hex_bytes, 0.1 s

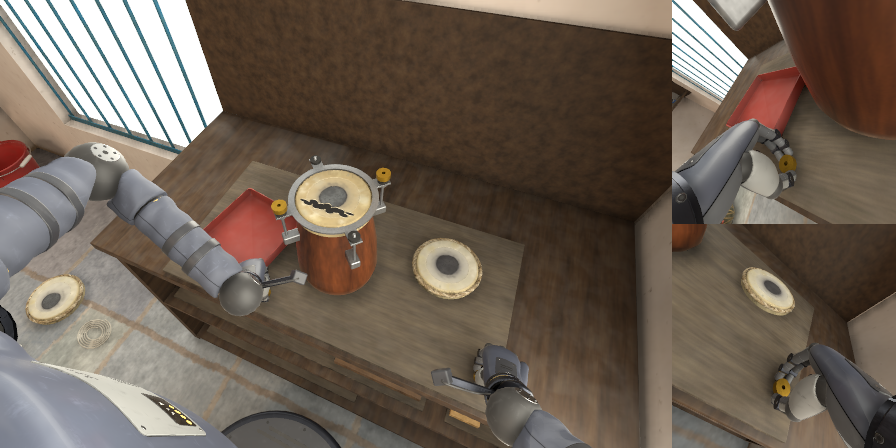R 251 762 190, 0 100 0, 42 0 91, 18, tips 15 30 124, 24 62 125, 6 64 125, -10 43 56, -22 42 51. L -198 761 383, 0 100 0, 26 0 -97, 19, tips 14 -29 124, 24 -62 125, 6 -63 126, -11 -43 56, -22 -42 51. Base. Camera 789, -3 80 60, 100 4 0

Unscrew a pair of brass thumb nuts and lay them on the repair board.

8008008008017FF7E3F337E778D81A80D81A80D80083381A8008008008008008008008008008008007E4F1B7F385A81A80D7DA80D8007CD81A800800800800800800800800800
